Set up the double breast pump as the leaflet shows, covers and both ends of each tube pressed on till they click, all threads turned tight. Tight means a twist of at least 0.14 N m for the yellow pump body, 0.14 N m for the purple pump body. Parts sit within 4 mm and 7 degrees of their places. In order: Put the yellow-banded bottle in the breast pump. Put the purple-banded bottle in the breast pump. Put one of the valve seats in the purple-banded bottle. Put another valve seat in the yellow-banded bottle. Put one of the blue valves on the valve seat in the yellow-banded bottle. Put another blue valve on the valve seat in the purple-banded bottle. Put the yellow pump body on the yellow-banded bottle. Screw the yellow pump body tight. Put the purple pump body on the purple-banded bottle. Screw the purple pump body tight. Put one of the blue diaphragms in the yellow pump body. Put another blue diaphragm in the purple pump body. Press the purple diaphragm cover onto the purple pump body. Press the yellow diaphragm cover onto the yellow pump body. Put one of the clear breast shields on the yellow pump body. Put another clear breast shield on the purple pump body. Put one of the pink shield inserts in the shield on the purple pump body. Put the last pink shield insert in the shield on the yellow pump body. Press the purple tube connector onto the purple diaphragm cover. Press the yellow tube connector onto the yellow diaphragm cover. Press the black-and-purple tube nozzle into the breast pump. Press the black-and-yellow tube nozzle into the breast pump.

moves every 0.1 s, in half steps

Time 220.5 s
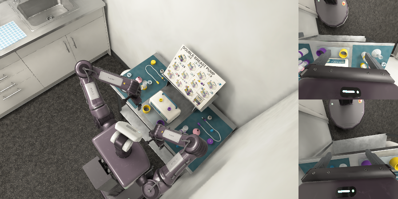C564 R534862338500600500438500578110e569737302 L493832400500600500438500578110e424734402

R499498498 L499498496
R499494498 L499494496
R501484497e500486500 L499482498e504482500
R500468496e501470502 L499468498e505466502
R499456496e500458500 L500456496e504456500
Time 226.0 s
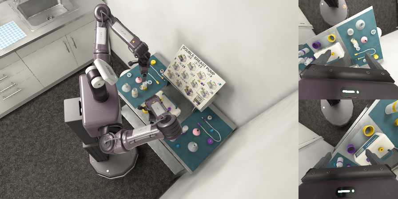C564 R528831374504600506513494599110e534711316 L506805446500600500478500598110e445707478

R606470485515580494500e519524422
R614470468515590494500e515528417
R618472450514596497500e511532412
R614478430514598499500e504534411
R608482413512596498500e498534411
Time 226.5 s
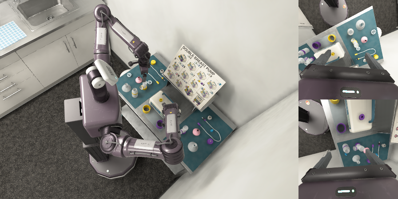C564 R561824361516598510585481550110e537719292 L506805446500600500478500598110e444707478

R591490402510588498500e493536421
R574494403508578499500e489530433
R554498412505566502500e489526449
R537500430504552500500e490520463
R520500452502534499500e493514477
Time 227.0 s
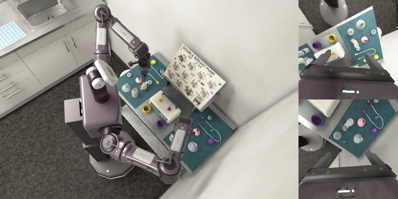C564 R577824338520598505597481488110e534727274 L506805445500600500478500598110e444707478

R506500476500514500500
hold
R498498501
hold
R497498499500500500500
L497498499
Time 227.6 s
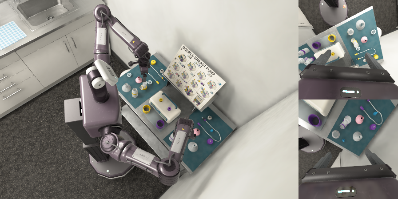C564 R578824337520598504597481485110e534727272 L506805445500600500478500598110e444707478

L496498501
L496498506499502498500
L495498510499506498500
L493500516499506498500
L492500518497508499500e486502501
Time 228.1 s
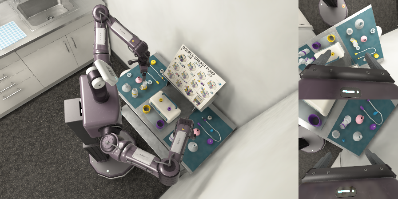C564 R578824336520598504597481485110e534727272 L506805447501600499481501598110e441709479

L491502521497510499500e484502502
L490502523497514497500e478510504
L488504524497516497500
L486506525497518497500
L485510521494520496500
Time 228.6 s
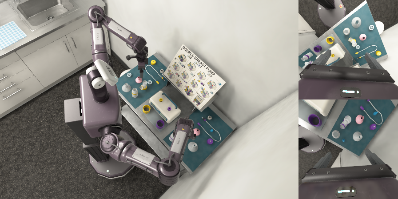C564 R578824337520598504597481485110e534727272 L503807455503600495495505600110e434713480

L483512517492524495500e469532510
L482516515492528495500e472536511
L483520511492530495500e481542512
L484524504492534495500e480544514
L485526495491538493500e488552513
